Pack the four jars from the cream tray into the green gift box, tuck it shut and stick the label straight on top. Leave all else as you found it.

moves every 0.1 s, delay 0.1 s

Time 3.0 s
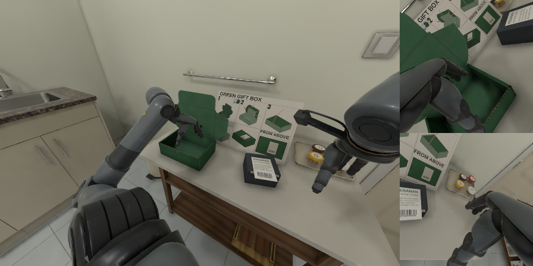C532 R574566304500600499580500560096t517487622i529606624m506607625r482607621e602531215 L486586370501600500420500440096t517513622i529394623m506393625r482393621e417597312 E553532

hold
E491502
E469508
E437517
E404525
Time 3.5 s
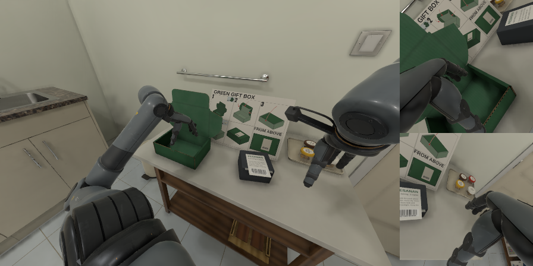C534 R565565312500600500573500569096t517487622i529606624m506607625r482607621e603530227 L470585368501600500427500431096t517513622i529394623m506393625r482393621e408596302 E547534

E377532
E362536
E360537
E372533
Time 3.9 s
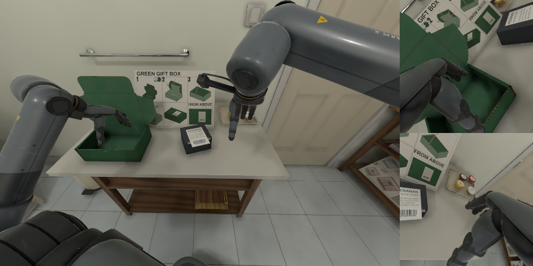C543 R509562335501600500525500597096t517487622i529606624m506607625r482607621e587527284 L399582333501600500475500403096t517513622i529394623m506393625r482393621e382593244 E514542

E396527
E429518
hold
hold
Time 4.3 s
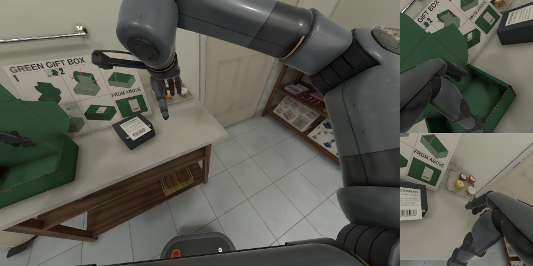C548 R469560333501600500488500599096t517487622i529606624m506607625r482607621e561525313 L368579291500600500512500401096t517513622i529394623m506393625r482393621e384591201 E493548

hold
hold
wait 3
R500498500 L500498500
R500493500e500493500 L500493500e500493500
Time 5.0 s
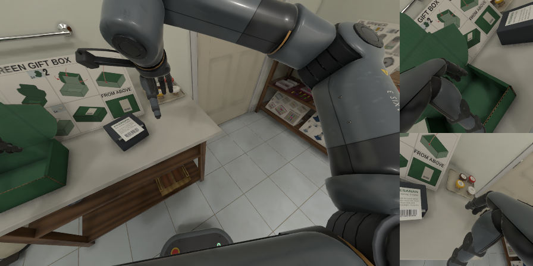C548 R468560333501600500486500599096t517487622i529606624m506607625r482607621e559525315 L367579289500600500514500401096t517513622i529394623m506393625r482393621e384591200 E492548

R500487500e500486500 L500487500e501486500
R500480499e500480500 L500480500e500480500
R501476499e500478500 L501475500e498478501
R500474500e500477499 L500474500e498477502
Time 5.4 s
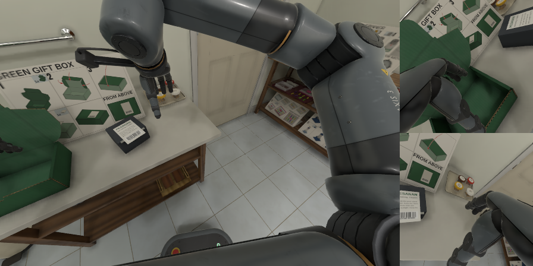C548 R467559333501600500486500599096t517487622i529606624m506607625r482607621e559523315 L367579289500600500514500401096t517513622i529394623m506393625r482393621e384589200 E492548

R500476500e500478500 L500476500e499478501
R500478500e500479500 L500479500e500479500
R500480500e500480500 L500480499e500480499
R500481500e500480500 L500481499e500481500
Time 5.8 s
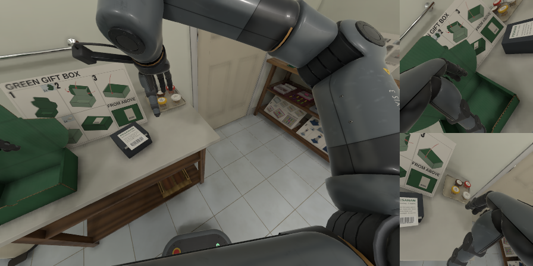C548 R467558333501600500486500599096t517487622i529606624m506607625r482607621e559523314 L367578289500600500514500401096t517513622i529394623m506393625r482393621e384589200 E492548

R500481500e500481500 L500481500e500481500
R501481500e500481500 L501482500e501481500
R501480500e500480500 L501480500e500480500
R500481500e500480500 L500480500e500480500
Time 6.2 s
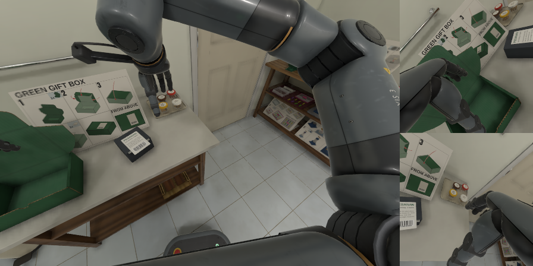C548 R468558333501600500486500599096t517487622i529606624m506607625r482607621e559523314 L367578288500600500514500401096t517513622i529394623m506393625r482393621e384589200 E492548

R500482500e500481500 L500481500e501481499
R500485500e500483501 L500486500e503483498
R500491500e500489501 L500492500e503489498
R500498500
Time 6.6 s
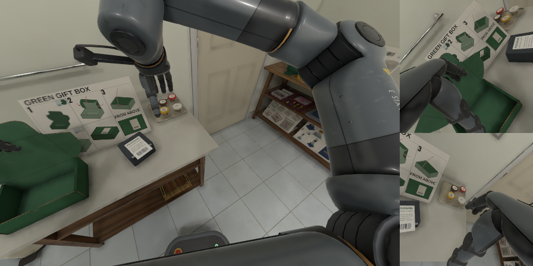C548 R468560333501600500486500599096t517487622i529606624m506607625r482607621e559524315 L367579289500600500514500401096t517513622i529394623m506393625r482393621e385590200 E492548

hold
hold
hold
hold
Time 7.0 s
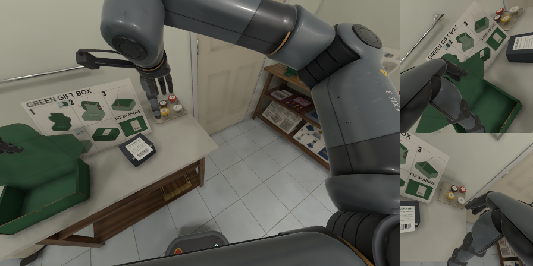C548 R467560333501600500486500599096t517487622i529606623m506607625r482607621e559525315 L367580289500600500514500401096t517513622i529394623m506393625r482393621e385591199 E492548

hold
Lr501508501
Lr503537497
Lr505562472
Lr504553453
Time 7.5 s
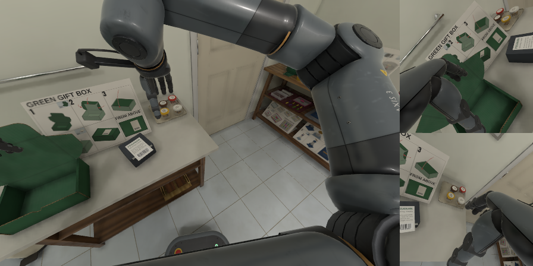C548 R468560333501600500486500599096t517487622i529606623m506607625r482607621e559525315 L367579289500600500514500401096t517513622i529394623m506393625r486435615e385591200 E492548

Lr501525453
hold
hold
Lr500500497
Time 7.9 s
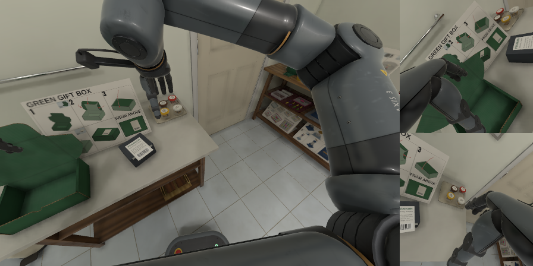C548 R468560333501600500486500599096t517487622i529606623m506607625r482607621e559525315 L367579289500600500514500401096t517513622i529394623m506393625r487460568e385591200 E492548

hold
Rr501492501
Rr503463497
Rr505438472
Rr504448451
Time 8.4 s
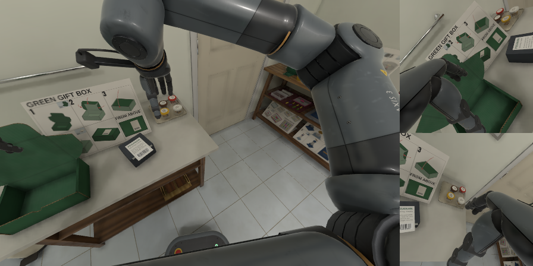C548 R468560333501600500486500599096t517487622i529606624m506607625r486565615e559525315 L367579289500600500514500401096t517513622i529394623m506393625r487460567e385591200 E492548

Rr501475456
Rr500495477
hold
Rr500500495
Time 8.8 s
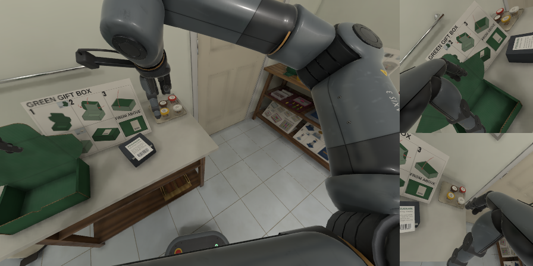C548 R468560333501600500486500599096t517487622i529606623m506607625r487540571e559525315 L367579289500600500514500401096t517513622i529394623m506393625r487460567e385591200 E492548

hold
R500501498498501502500
R498502496495501505500
R497503494492502508500
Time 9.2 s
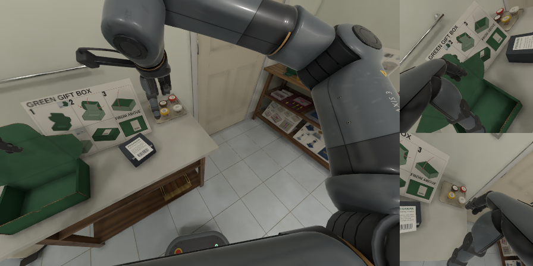C548 R467561332497600497487503599096t517487622i529606623m506607625r487540567e560526315 L367579289500600500514500401096t517513622i529394623m506393625r487460567e385591200 E492548

R496503491489504511500e509508501
R495503488486506514500e512510501
R494501486482507517500e515515501
R494499485478509520500e517520501
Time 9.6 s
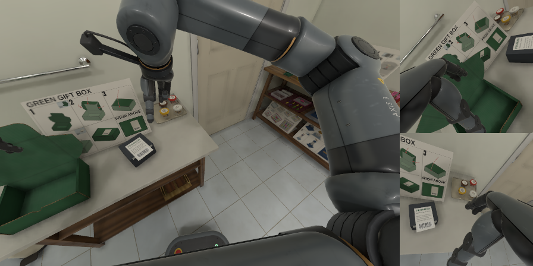C548 R464562326476594477493522597096t517487622i529606623m506607625r487540567e565531316 L367579289501600500514500401096t517513622i529394623m506393625r487460567e385591200 E492548

R495495484474512522500e520523500
R496488485470515524500e523523498
R497482486466517525500e525525496
R499475489462518526500e524530495
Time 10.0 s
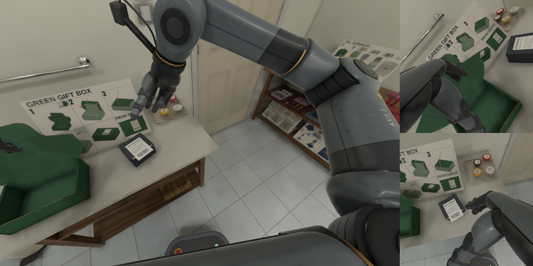C548 R460556318439563451498560580096t517487622i529606623m506607625r487540567e574541315 L367579289501600500514500401096t517513622i529394623m506393625r487460567e385591200 E492548

R502470493458519526500e524533493
R505466497454518525500e523531491
R508462500451516524500e519534490
R511460504449513523500e516537489
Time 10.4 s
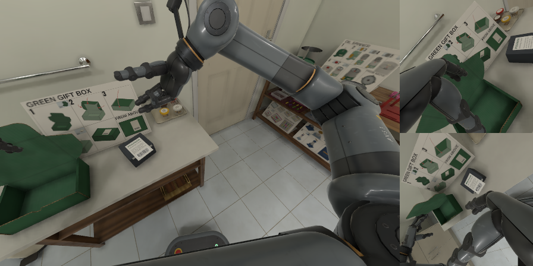C548 R461539316413499452484595527096t517487622i529606623m506607625r487540567e583555311 L367580289501600500514500401096t517513622i529394623m506393625r487460567e385591199 E492548

R513461509447509523500e511539489
R515463516446505524500e507543488
R519467523445501524500e501546487
R523474531445498525500e496549485
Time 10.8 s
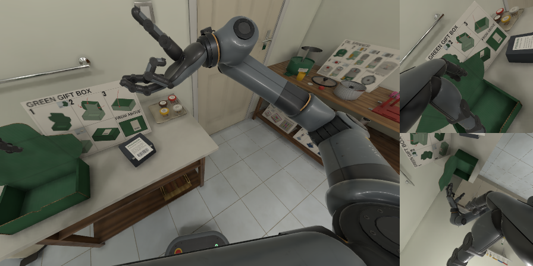C548 R467521323419443486454576455096t517487622i529606623m506607625r487540567e587572306 L367579289500600500514500401096t517513622i529394623m506393625r487460567e385591200 E492548

R528483540445497526500e493551482
R532494550444496526500e490552478
R536509560444496525500e488551474
R541528569443498524500e489549469
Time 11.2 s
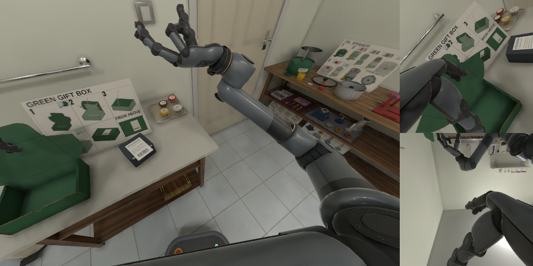C548 R482517347443429541443498418096t517487622i529606623m506607625r487540567e584592298 L367579289500600500514500401096t517513622i529394623m506393625r487460567e385591200 E492548

R548549576440500522500e493544464
R556571580437502518500e501536460
R564589575438505511500e510525461
R570594561443508504500e519513464
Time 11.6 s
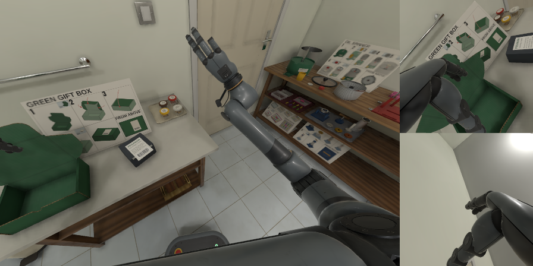C548 R506547382458480589450423459096t517487622i529606623m506607625r487540567e585606282 L367579289501600500514500401096t517513622i529394623m506393625r487460567e385591200 E492548

R574587544449510499500
R577575529455511496500
R578564516460512495500e526490479
R577553506463513494500
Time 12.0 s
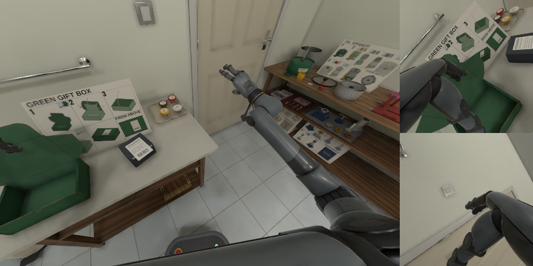C548 R539583397473545585446420525096t517487622i529606623m506607625r487540567e598603271 L367579289500600500514500401096t517513622i529394623m506393625r487460567e385591200 E492548

R573543496466513494500
R571534489469514495500e522483486
R565526484471514496500e519482488
R559519480473513497500e518480490
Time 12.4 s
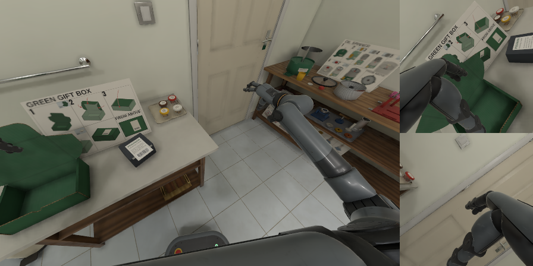C548 R570600392492581558451446568096t517487622i529606623m506607625r487540567e608595265 L367579289500600500514500401096t517513622i529394623m506393625r487460567e385591200 E492548

R552513477476512497500e517480490
R546509476479512497500
R540504477481511498500
R533501478484510498500
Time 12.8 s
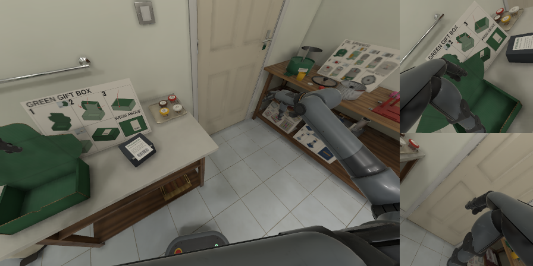C548 R592605381503596529463474589096t517487622i529606623m506607625r487540567e615587260 L367579289500600500514500401096t517513622i529394623m506393625r487460567e384591200 E492548

R527500480486509498500
R522499482488507498500
R518498485490506498500
R513497489493505499500
